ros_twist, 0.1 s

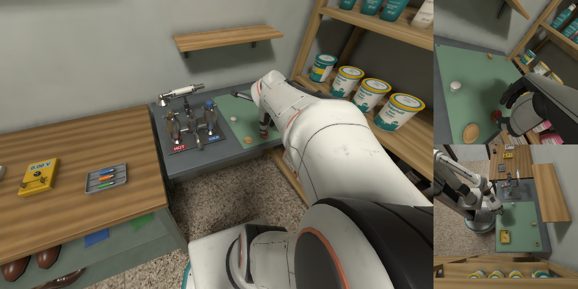R 466 -222 923, 5 -6 -100, 63 -77 8, 31, tips 22 40 177, 33 92 178, 9 92 178, -14 57 94, -31 55 84. Base. Head -17 49. Camera 15 133 1416, 63 -20 -75, -30 -96 0

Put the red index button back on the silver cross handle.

twist: {linear: {x: 0.001, y: 0.006, z: -0.084}, angular: {x: 0.00, y: -0.03, z: -0.01}}
gripper: {position: 0.031}
thumb: {thumb_x: 0.000, thumb_y: 0.000, thumb_z: 0.000}
index: {index_x: 0.000, index_y: 0.000, index_z: 0.000}
middle: {middle_x: 0.000, middle_y: 0.000, middle_z: 0.000}
ring: {ring_x: 0.000, ring_y: 0.000, ring_z: 0.000}
little: {little_x: 0.000, little_y: 0.000, little_z: 0.000}
cmd_vel: {linear: {x: 0.000, y: 0.000}, angular: {z: 0.00}}
head: {pan: 0.00, tilt: 0.00}
